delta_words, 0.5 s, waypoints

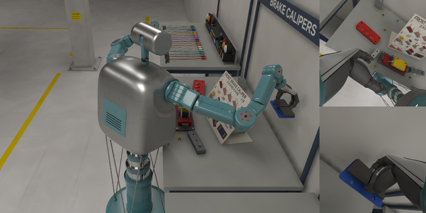R 640 776 1263, 1 100 0, 100 -1 2, 47, tips 15 16 125, 24 78 125, 6 78 125. L 33 760 1841, 1 52 -85, -51 -73 -45, 93, tips 15 7 124, 24 -101 125, 6 -100 125. Base. Camera 1074, 1 53 85, 100 -1 0

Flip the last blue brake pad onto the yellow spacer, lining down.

R left 25 up 117 away 30 tipaway 2 ccw 2 close 15t502530493i499486498m500486496 L right 46 down 3 near 45 tipnear 29 ccw 3 tipleft 10t500500500i500500500m500500500 B500500500
